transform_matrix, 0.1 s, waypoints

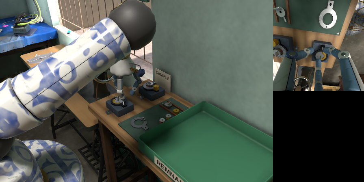R 531 196 80, 1 -1 -100, -90 44 -1, 34, tips 0 -24 147, 21 12 147, -23 13 147. Base. Camera 47 -451 588, 54 65 -53, 75 -66 -5
matrix: -0.444 -0.896 0.011 0.531 -0.896 0.444 -0.006 0.196 0.000 -0.012 -1.000 0.080; gripper: 0.034; thumb: 0.000 -0.024 0.147; index: 0.021 0.012 0.147; middle: -0.023 0.013 0.147
base: 0.000 0.000 0.000

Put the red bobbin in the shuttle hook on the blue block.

matrix: -0.532 -0.847 0.005 0.542 -0.847 0.532 -0.007 0.151 0.004 -0.008 -1.000 0.079; gripper: 0.032; middle: -0.021 0.012 0.147
base: 0.000 0.000 0.001
